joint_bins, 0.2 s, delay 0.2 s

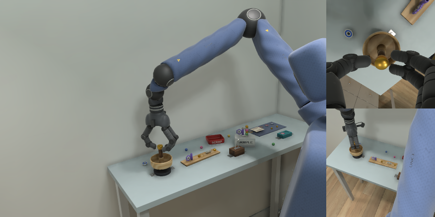R joints 139 12 -127 105 -54 40 -18, 709 19 965, 0 1 -100, -95 -31 -1, 35, tips 0 -29 159, 15 28 160, -15 28 160. Torso joints 458. Camera -82 794 1505, 66 -68 -30, -73 -67 -8

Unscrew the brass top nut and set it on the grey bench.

122 132 137 128 117 123 201 58 128 128 128 128 128 128 128 128 128 128
